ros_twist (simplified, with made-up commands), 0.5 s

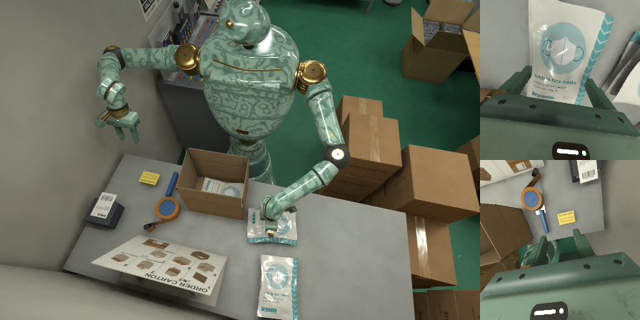R 377 -403 355, 26 0 -96, 0 -100 0, 50. L 500 208 76, -1 7 -100, 99 16 0, 103. Base. Camera 801 159 1148, -47 -13 -87, -23 97 -2

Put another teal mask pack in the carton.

right_twist: {linear: {x: 0.000, y: 0.000, z: 0.000}, angular: {x: 0.00, y: 0.00, z: 0.00}}
right_gripper: {position: 0.050}
left_twist: {linear: {x: 0.007, y: 0.001, z: -0.078}, angular: {x: 0.00, y: 0.01, z: 0.04}}
left_gripper: {position: 0.103}
cmd_vel: {linear: {x: 0.000, y: 0.000}, angular: {z: 0.000}}
